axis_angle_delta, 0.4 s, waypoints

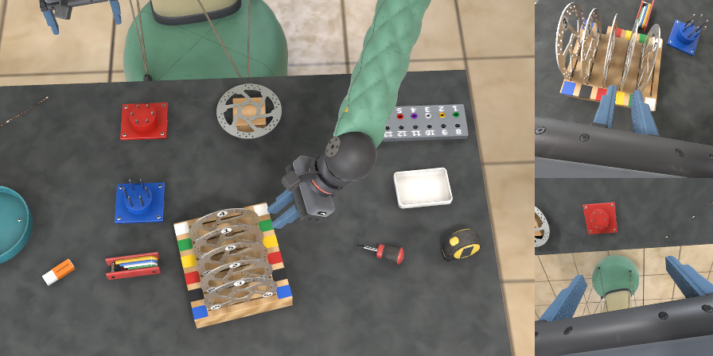R 598 -233 1083, 0 0 -100, 0 -100 0, 110. L 1015 59 949, 5 -64 -76, -100 -6 -2, 22. Camera 1709 -45 2391, -47 6 -88, 18 98 -3

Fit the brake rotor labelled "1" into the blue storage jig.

right position: 0.0 0.0 0.0
left position: 0.2 -4.2 -4.9; rotation: 0.44 0.25 0.86 0.1
